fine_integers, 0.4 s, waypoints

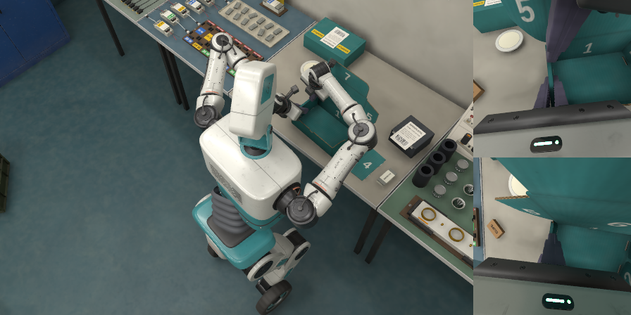R 490 151 89, 18 25 -95, 2 -97 -25, 0. L 450 160 37, 67 0 -75, 1 -100 1, 10. Base. Camera -377 -613 1556, 27 44 -86, 77 -63 -9
49027,15145,8944,-28738,2,-2724,0,44999,15960,3695,29321,220,11208,979,0,0,0

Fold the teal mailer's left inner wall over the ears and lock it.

47831,7980,11409,-29729,-131,-1851,0,45156,15918,3571,29257,232,11197,855,4,11,4
